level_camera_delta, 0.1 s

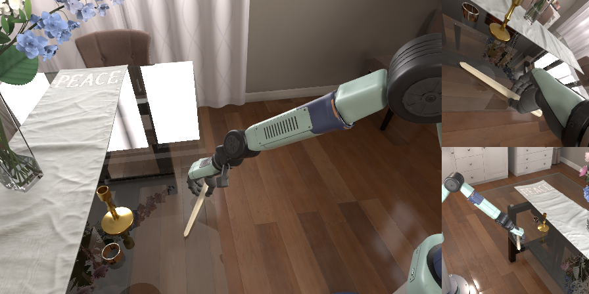R -67 641 507, 0 100 0, -97 0 25, 15, tips 16 33 124, 21 62 126, 4 62 125, -12 64 122, -27 75 109. Camera 667, -1 67 74, 100 2 0

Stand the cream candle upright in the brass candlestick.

R495457499489503506485t500507498i500497499m500496499r500500500l500500500
